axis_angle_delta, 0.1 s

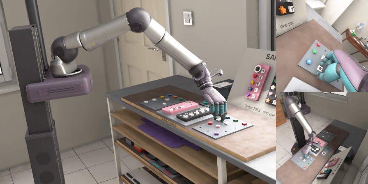R 667 -176 39, 0 0 -100, 34 -94 0, 13, tips 15 27 125, 15 66 125, 6 44 74, -10 40 66, -21 39 59. Base. Camera 145 -1604 639, 12 95 -29, 98 -16 -10

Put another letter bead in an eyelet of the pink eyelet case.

position: 0.0 0.0 -0.2; gripper: 0.7; thumb: 0.0 0.6 0.0; index: 0.0 -0.5 0.0; middle: 0.0 0.0 0.0; little: 0.0 0.0 -0.1
base: 0.0 0.0 0.0
